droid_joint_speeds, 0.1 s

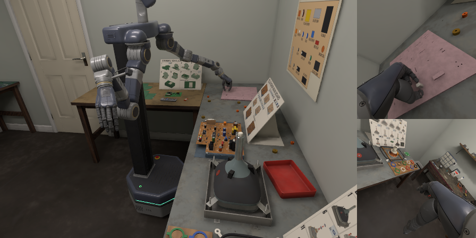R joints 97 38 -4 112 24 -115 -16, 131 -600 1058, 0 0 -100, 50 -86 0, 96, tips 15 -12 123, 21 106 124, 4 106 125, -13 107 122, -28 104 102. L joints 68 62 -89 23 114 -42 -65, 492 619 776, 0 0 -100, -100 0 0, 12, tips 15 -27 125, 15 -66 126, 6 -43 74, -10 -40 66, -22 -39 60. Torso joints 626. Base. Camera 601 -1248 1443, -27 85 -46, 96 27 -6

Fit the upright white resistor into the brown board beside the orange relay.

[0.00, 0.00, 0.00, 0.00, 0.00, 0.00, 0.00, 0.00, 0.000, 0.000, 0.000, 0.000, 0.000, 0.000, 0.000, 0.000, 0.000, 0.000, 0.000, 0.000, 0.000, 0.000, 0.000, 0.00, 0.00, 0.00, 0.00, 0.00, 0.00, 0.00, 0.87, 0.000, 0.000, 0.000, 0.000, 0.000, 0.000, 0.000, 0.000, 0.000, 0.000, 0.000, 0.000, 0.000, 0.000, 0.000, 0.000, 0.000, 0.000, 0.00]
